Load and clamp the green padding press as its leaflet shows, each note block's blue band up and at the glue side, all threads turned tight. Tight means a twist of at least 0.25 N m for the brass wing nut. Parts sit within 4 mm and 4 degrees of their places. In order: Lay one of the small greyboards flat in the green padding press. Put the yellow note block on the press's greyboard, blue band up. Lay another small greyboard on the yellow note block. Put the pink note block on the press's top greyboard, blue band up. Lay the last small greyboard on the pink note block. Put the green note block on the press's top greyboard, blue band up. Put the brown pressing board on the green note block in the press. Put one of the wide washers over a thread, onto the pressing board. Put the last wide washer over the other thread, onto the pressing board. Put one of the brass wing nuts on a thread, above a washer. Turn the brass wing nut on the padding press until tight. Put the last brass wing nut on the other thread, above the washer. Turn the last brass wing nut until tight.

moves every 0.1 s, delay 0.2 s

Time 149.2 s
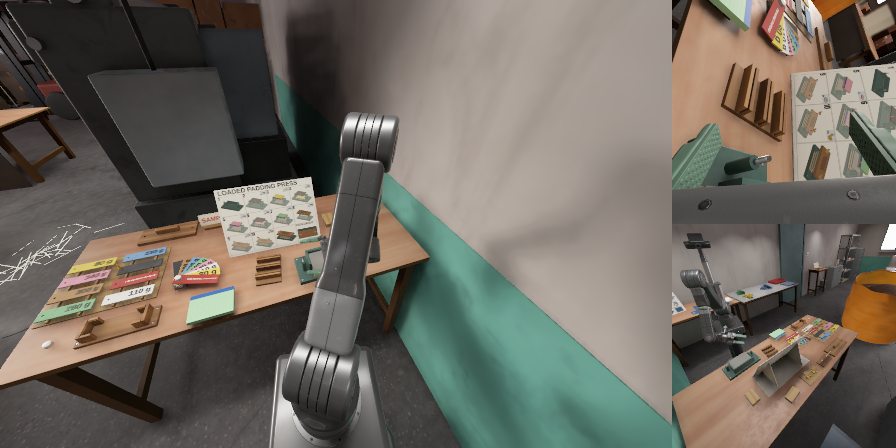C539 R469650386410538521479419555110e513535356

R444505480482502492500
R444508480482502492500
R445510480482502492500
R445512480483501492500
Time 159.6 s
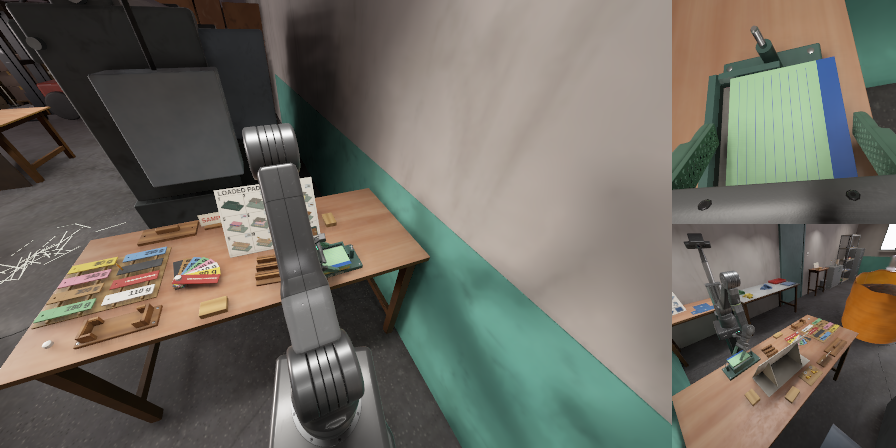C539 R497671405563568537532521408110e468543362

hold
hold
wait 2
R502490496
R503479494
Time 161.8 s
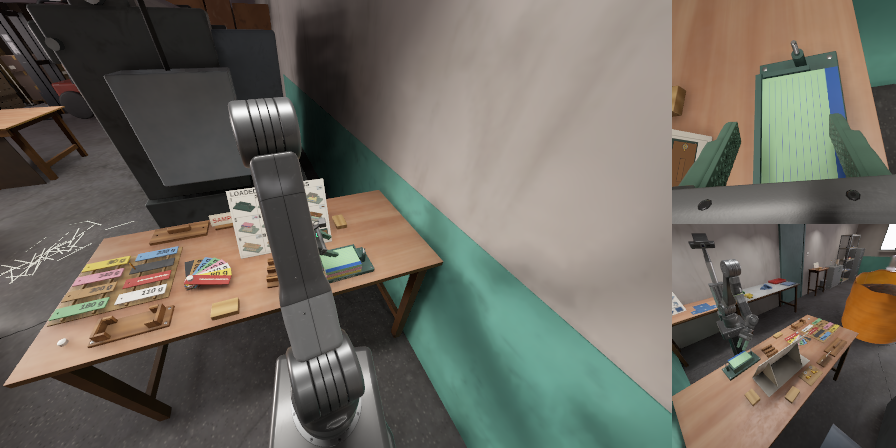C539 R498652403563569537532521408072e473529346

B530555523
B532558525
B532560525
B532560525
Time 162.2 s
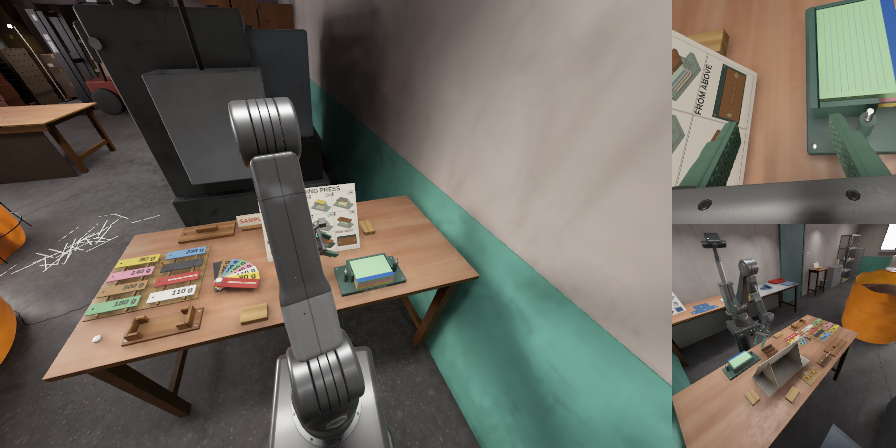C539 R498652403563569537532521408072e475529345

B531558524
B530555523
B528551521
B525545519
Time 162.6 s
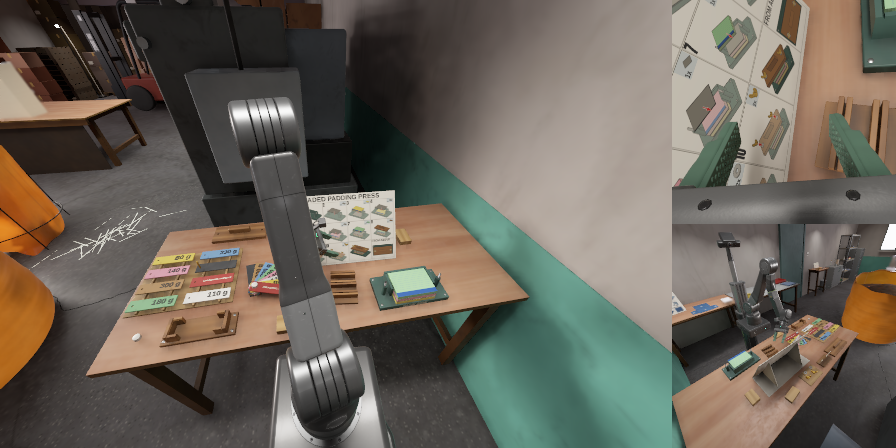C539 R498652403563568537532521408072e475529345

B521538516
B516530513
B512521509
B507512505
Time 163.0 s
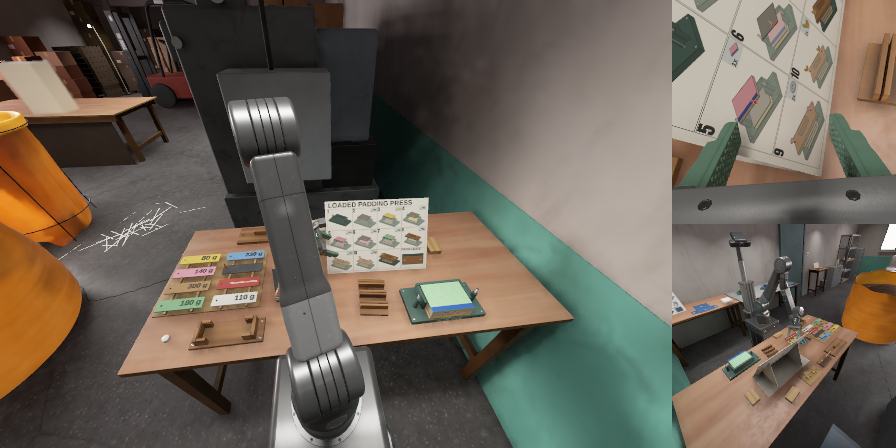C539 R498652402563568537532521408072e474529346

hold
hold
hold
hold
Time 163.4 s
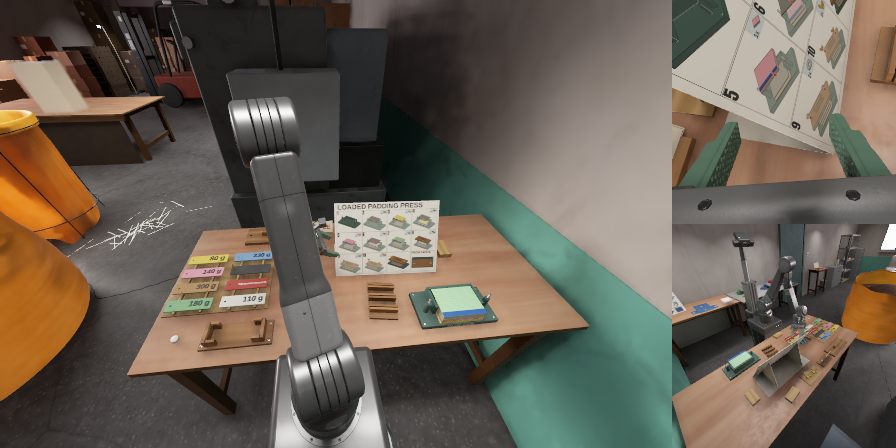C539 R498652402563568537532521408072e471528346

hold
hold
hold
R496499503504506503500
R491499507508513507500
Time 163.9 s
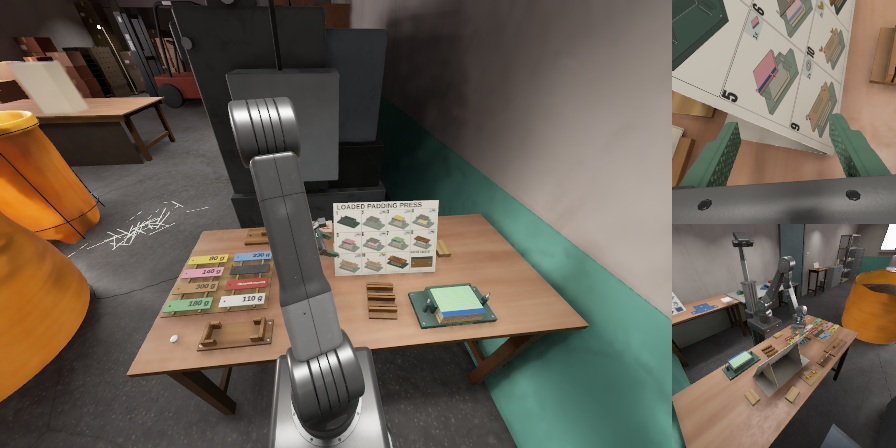C539 R498652403563568537532521408072e471529347

R486499511511519510500
R483499513512523511482
R482500514512525512500
R482501514512525513500
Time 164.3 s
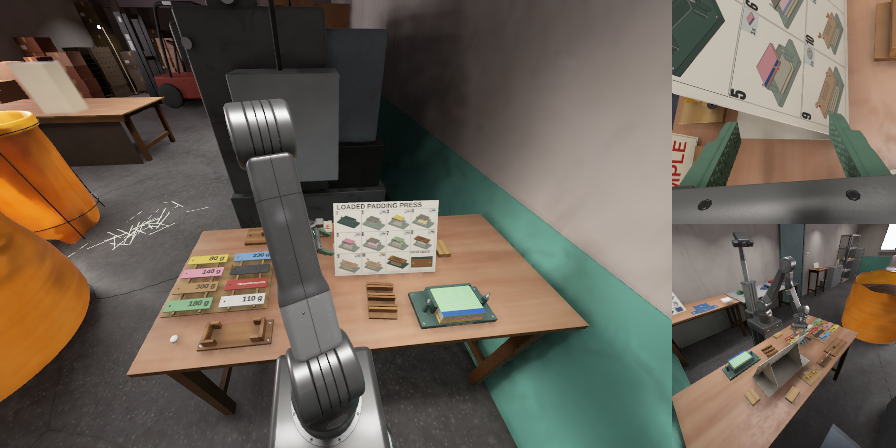C539 R494652406563570534514533406072e469529347

R483501513512525513500
R483502512511526513500
R483502512510526514500
R482502513510525514500
